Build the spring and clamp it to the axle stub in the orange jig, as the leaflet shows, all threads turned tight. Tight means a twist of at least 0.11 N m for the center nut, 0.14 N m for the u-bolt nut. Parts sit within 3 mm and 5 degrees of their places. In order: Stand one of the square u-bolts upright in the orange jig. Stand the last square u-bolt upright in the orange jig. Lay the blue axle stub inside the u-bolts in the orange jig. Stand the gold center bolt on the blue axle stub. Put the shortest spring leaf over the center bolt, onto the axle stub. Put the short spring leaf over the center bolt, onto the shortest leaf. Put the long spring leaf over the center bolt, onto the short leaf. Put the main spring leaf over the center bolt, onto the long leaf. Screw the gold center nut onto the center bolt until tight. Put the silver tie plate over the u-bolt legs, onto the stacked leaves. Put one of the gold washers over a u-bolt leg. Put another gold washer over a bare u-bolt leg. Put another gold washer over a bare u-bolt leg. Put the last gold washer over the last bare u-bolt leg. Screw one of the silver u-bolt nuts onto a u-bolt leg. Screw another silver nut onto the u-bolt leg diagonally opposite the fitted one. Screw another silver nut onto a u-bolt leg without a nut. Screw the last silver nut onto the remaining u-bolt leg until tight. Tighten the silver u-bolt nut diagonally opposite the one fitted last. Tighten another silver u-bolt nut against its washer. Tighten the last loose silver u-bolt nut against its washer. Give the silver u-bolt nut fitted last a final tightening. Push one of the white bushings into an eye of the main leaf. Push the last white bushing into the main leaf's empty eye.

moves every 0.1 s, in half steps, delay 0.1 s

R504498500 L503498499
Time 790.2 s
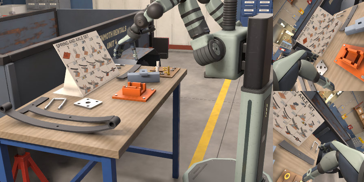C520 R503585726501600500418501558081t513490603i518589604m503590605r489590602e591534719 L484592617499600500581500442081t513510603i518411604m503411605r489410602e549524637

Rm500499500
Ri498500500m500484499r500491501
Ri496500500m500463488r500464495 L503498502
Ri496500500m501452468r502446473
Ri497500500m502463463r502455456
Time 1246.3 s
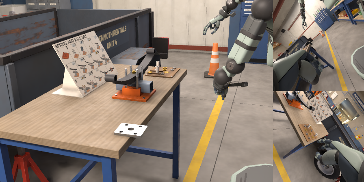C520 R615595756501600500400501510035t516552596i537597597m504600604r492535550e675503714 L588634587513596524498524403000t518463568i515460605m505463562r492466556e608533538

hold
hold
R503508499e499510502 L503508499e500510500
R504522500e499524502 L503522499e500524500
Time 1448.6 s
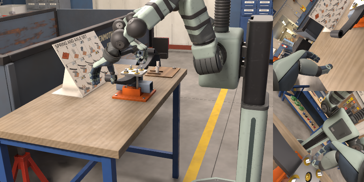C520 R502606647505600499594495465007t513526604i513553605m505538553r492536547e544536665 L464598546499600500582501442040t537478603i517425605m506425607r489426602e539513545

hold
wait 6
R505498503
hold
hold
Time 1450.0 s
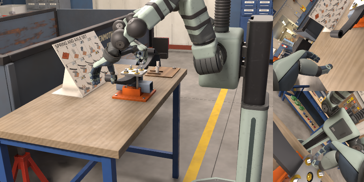C520 R502608647505600498594495465007t513526604i513553605m505538553r492536547e544537665 L465598546499600500582501442040t537478603i517425605m506425607r489426602e539513545

R503518499
R503516499
R503514502
R503508502
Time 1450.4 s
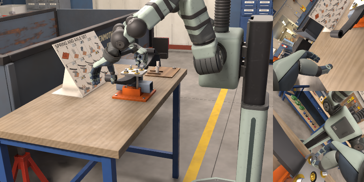C520 R502612647505600499594495465007t513526604i513553605m505538553r492536547e543538665 L464598546499600500582501442040t537478603i517425605m506425607r489426602e539513545

hold
R503502502
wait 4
R502502501500546500500t501516495i503483494
R503502499500594500500t501518494i503482493
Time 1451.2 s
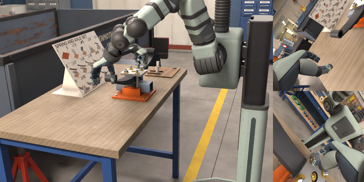C520 R502612647505600498594495465007t512526604i513553605m505538553r492536547e543539665 L465598546499600500582501442040t537478603i517425605m506425607r489426602e539513545

R503504502499616502500
R503504502500616500500
R503504499500616500500t503518494
R503504499500618500500
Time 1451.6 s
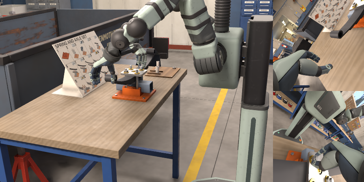C520 R502612647503600497546496411006t510527604i513552605m505538553r492536547e552540688 L465598547499600500582501442040t537478603i517425605m506425607r489426602e539513545

R503504499500618500500
R503504499500616500500e564512560
R503504499500616500500
R502504501500616500500
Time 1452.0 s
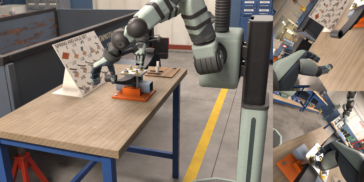C520 R502612647500600497464497407006t510526604i513552605m505538553r492536547e567542706 L465598546499600500582501442040t537478603i517425605m506425607r489426602e539513545

R503504499500616500500
R504504500500608500500t505518494
R503504502500570500500
R501504503500528500500
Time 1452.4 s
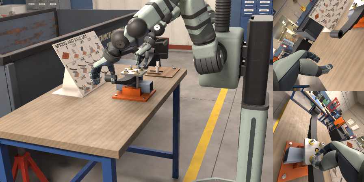C520 R502612647498600499411498454006t511526604i513552605m505538553r492536547e570535702 L465598546499600500582501442040t537478603i517425605m506425607r489426602e539513545

R502504504
R503502502500502500500
hold
hold
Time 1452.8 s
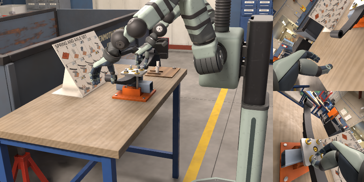C520 R502612647497600499403497474006t512526604i513552605m505538553r492536547e569533699 L465598546499600500582501442040t537478603i517425605m506425607r489426602e539513545

R503502502t503515495i502486495
R502500504500498500500t501506499i501495499
R502498504500494500500t500499500i500501500
R503496502500484500500e504516519
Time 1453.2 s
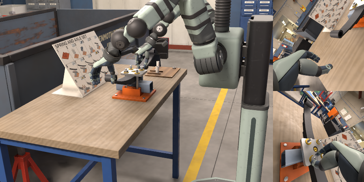C520 R502612647497600499404497474007t512526604i513552605m505538553r492536547e570533699 L465598546499600500582501442040t537478603i517425605m506425607r489426602e539513545

R503494502500448500500t500499500
R502492501500412500500t500499500i500500499
R501494503499396502500t500498500i500502500
R502496501499392502500t500495500i500504500m500500502r500499502
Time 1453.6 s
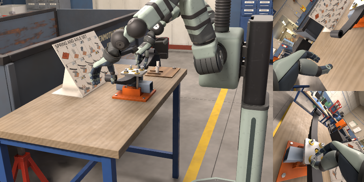C520 R502612647498600499414498450010t512524605i513554605m505538553r492536547e572539706 L465598546499600500582501442040t537478603i517425605m506425607r489426602e539513545

R503498499500392500500i500505500m500500505r500499504
R503500499500390500500t500497500r500498506
R503502499500390500500i500501500m500500505r500499505
R503502499500392500500m500500504r500499504
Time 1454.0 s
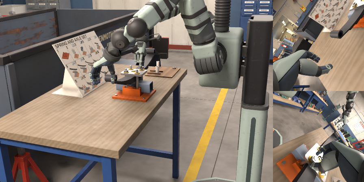C520 R502611647500600497485497401017t512519605i513560605m505538556r492534550e564541703 L465598546499600500582501442040t537478603i517425605m506425607r489426602e539513545

R503502499500392500500r500500503
R503504499500398500500
R503504499500430500500m500500501
R504502500500466500500m500500501
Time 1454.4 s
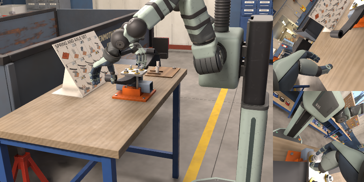C520 R501612647503600497558496419017t512519605i513559605m505538560r492534555e549539684 L464598546499600500582501442040t537478603i517425605m506425607r489426602e539513545

hold
R505500503500498500500m500500501
hold
Rm500499501
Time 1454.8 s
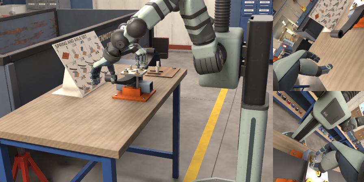C520 R502612647503600497570496429017t512519605i513559605m505538561r492534555e547539679 L465598546499600500582501442040t537478603i517425605m506425607r489426602e539513545

hold
hold
R503498499t501502500m500500501
R501498498498500499500t501506500i500496500
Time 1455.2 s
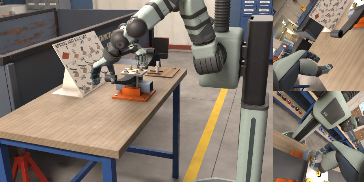C520 R502613647503600498570496429016t512519605i513559605m505537562r492534555e547539679 L464598546499600500582501442040t537478603i517425605m506425607r489426602e539513545

Rt500506500
R502498501t500505500i500496500
R503498502500502500500t500505500i500496500
R503498502500504500500t500505500i500496500
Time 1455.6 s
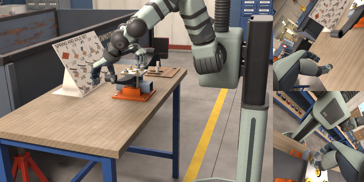C520 R501612647504600497570495429009t513525605i513556605m505537562r492534555e547539679 L464598546499600500582501442040t537478603i517425605m506425607r489426602e539513545

R504498500500510500500t500501500i500499500
R503500499500522500500t501507498i501493498m500500499r500500499
R502500501499558502500t502514495i502487496m500500497r500500497
R503502502500594500500t502519493i503483494e553518598
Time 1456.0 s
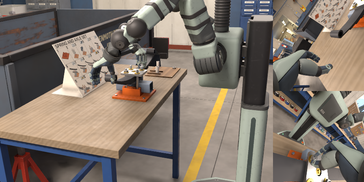C520 R501612647504600497564495423007t512526605i513555605m505537562r492534555e548539682 L464598546499600500582501442040t537478603i517425605m506425607r489426602e539513545

R506500502500610500500m500500497
R506500502500612500500t502519493i502483494m500500497r500500498
R504500500500614500500r500500498e569516570
R504500498500614500500t505518494m500500497r500500498
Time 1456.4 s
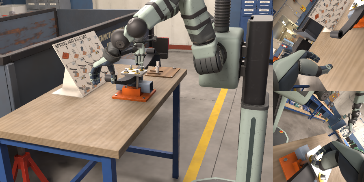C520 R502613647501600496485496401005t511528604i513554605m505537558r492534552e561542702 L465598546499600500582501442040t537478603i517425605m506425607r489426602e539513545

R501500498502614501500
R501500498502614501500m500500497r500500498
R502500497500610500500e497462467
R502500497500602500500
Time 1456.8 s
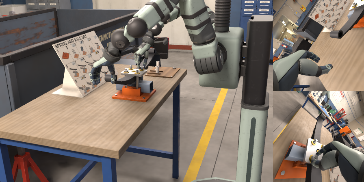C520 R502613647498600498417497445005t512527605i513553605m505537555r492534550e571540707 L465598546499600500582501442040t537478603i517425605m506425607r489426602e539513545

R501498498500570500500t503519493m500501498r500501498
R501498498502530501500
hold
hold
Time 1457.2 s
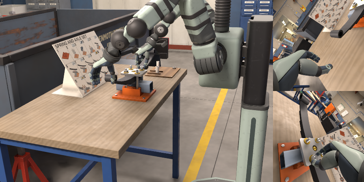C520 R502613647497600500401497483006t512527604i513553605m506538553r492535548e568533698 L464598546499600500582501442040t537478603i517425605m506425607r489426602e539513545

Rr500501499
R501500498
hold
R500502496
